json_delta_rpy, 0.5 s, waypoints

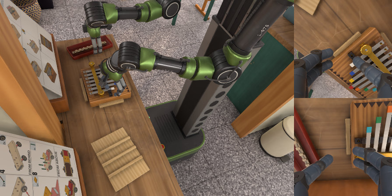R 499 -224 137, 0 0 -100, -4 100 0, 35, tips 0 -26 146, 12 25 146, -12 25 146. L 492 48 138, 1 0 -100, 67 -75 1, 35, tips 0 26 146, 12 -25 147, -12 -25 147. Base. Camera 618 556 808, -30 -51 -81, -92 36 12

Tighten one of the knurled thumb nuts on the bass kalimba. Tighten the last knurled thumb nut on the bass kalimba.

{"right": {"position": {"x": -10.7, "y": -14.4, "z": 15.1}, "rotation": {"roll": 0.0, "pitch": 0.0, "yaw": 5.2}, "thumb": {"thumb_x": 0.0, "thumb_y": 0.1, "thumb_z": 0.0}, "index": {"index_x": 0.0, "index_y": 0.1, "index_z": -0.1}, "middle": {"middle_x": 0.0, "middle_y": -0.4, "middle_z": -0.7}}, "left": {"position": {"x": -12.0, "y": 13.2, "z": 15.0}, "rotation": {"roll": 0.1, "pitch": 0.1, "yaw": 0.0}, "thumb": {"thumb_x": 0.0, "thumb_y": -0.1, "thumb_z": 0.0}, "index": {"index_x": 0.0, "index_y": -0.5, "index_z": -0.1}, "middle": {"middle_x": 0.0, "middle_y": 0.5, "middle_z": -0.1}}, "base": {"forward": -0.1, "left": -0.1, "turn_left": 0.0}}
